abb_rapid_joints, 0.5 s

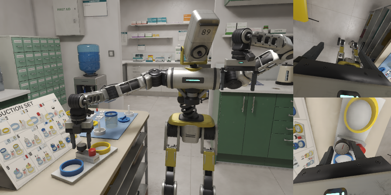R joints 65 53 -49 59 -113 99 166, 512 -480 76, 0 0 -100, -21 98 0, 56. L joints 140 44 -108 106 128 -98 59, 360 182 333, 0 0 -100, 0 -100 0, 110. Torso joints 424. Base. Camera 1291 -10 520, -95 -20 -25, -21 98 -1
T_ROB_R: MoveAbsJ [64.7,53.4,-49.1,58.7,-113.4,98.8,166.0], vmax, fine, tool0;
T_ROB_R: g_MoveTo 56.4;
T_ROB_L: MoveAbsJ [140.2,44.1,-108.3,105.9,128.4,-98.2,58.8], vmax, fine, tool0;
T_ROB_L: g_MoveTo 110.0;
Set_torso [424.3];
Set_base [0.0,0.0,0.0];

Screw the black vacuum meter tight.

T_ROB_R: MoveAbsJ [66.2,54.2,-52.6,58.6,-111.1,97.4,123.5], vmax, fine, tool0;
